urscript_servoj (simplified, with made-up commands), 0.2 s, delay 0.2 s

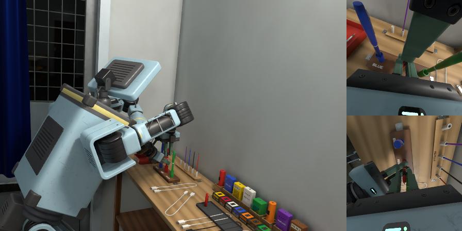R joints 140 1 -114 77 -64 73 161, 526 34 128, 1 0 -100, 100 -6 1, 18. L joints 133 8 -125 118 35 -84 129, 528 35 76, 83 4 -56, 4 -100 -1, 9. Torso joints 377. Base. Camera -399 -1254 678, 58 79 -21, 82 -57 9
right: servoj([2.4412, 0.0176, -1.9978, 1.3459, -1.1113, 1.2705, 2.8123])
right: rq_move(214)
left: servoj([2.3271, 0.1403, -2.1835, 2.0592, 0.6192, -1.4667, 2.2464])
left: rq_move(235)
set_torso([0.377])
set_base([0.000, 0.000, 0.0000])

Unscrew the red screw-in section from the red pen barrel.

right: servoj([2.4412, 0.0184, -1.9976, 1.3461, -1.1118, 1.2703, 2.8139])
right: rq_move(250)
left: servoj([2.3279, 0.1400, -2.1840, 2.0591, 0.6256, -1.4665, 2.2422])
left: rq_move(255)
set_base([0.000, 0.000, 0.0002])
